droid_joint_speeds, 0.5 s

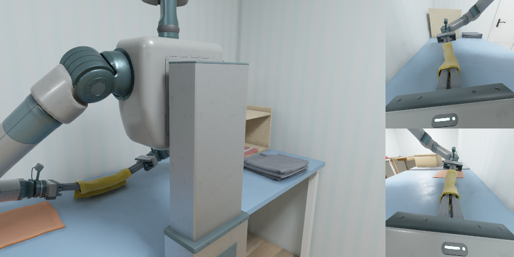R joints 30 41 -60 80 -42 56 -96, 514 -98 60, -5 97 -23, 99 1 -17, 6. L joints 33 41 -64 80 -40 54 -98, 514 88 60, -6 -97 -23, -99 2 17, 5. Torso joints 831. Base. Camera -582 532 563, 69 -69 -22, -71 -71 1

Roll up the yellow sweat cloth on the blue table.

[0.05, -0.14, 0.06, -0.30, 0.01, 0.14, -0.18, 0.96, 0.04, -0.15, 0.06, -0.31, 0.00, 0.15, -0.18, 0.97, 0.000, 0.000, 0.000, 0.000]
